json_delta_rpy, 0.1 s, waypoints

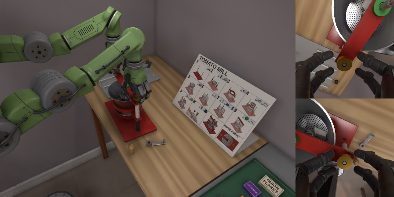R 559 -201 222, 0 0 -100, 8 -100 0, 36, tips 18 -26 146, 18 26 146, -18 26 147, -18 -26 146. L 638 16 222, 0 1 -100, -99 -17 0, 43, tips 18 30 147, 18 -30 147, -18 -30 147, -18 30 147. Base. Camera 101 -698 794, 55 52 -65, 68 -73 0

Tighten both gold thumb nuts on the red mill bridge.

{"right": {"position": {"x": 0.0, "y": 0.3, "z": -0.9}, "rotation": {"roll": 0.0, "pitch": 0.0, "yaw": -0.1}, "grip": 0.10, "thumb": {"thumb_x": 0.0, "thumb_y": 12.6, "thumb_z": 0.0}, "index": {"index_x": 0.0, "index_y": -12.3, "index_z": 0.0}, "middle": {"middle_x": 0.0, "middle_y": -13.6, "middle_z": 0.0}, "ring": {"ring_x": 0.0, "ring_y": 13.3, "ring_z": 0.0}}, "left": {"position": {"x": 0.8, "y": -0.8, "z": 0.6}, "rotation": {"roll": 0.0, "pitch": 0.0, "yaw": -0.1}, "grip": 0.12, "thumb": {"thumb_x": 0.0, "thumb_y": -15.4, "thumb_z": 0.0}, "index": {"index_x": 0.0, "index_y": 15.0, "index_z": 0.0}, "middle": {"middle_x": 0.0, "middle_y": 13.6, "middle_z": 0.0}, "ring": {"ring_x": 0.0, "ring_y": -13.6, "ring_z": 0.0}}, "base": {"forward": 0.3, "left": 0.1, "turn_left": 0.0}}
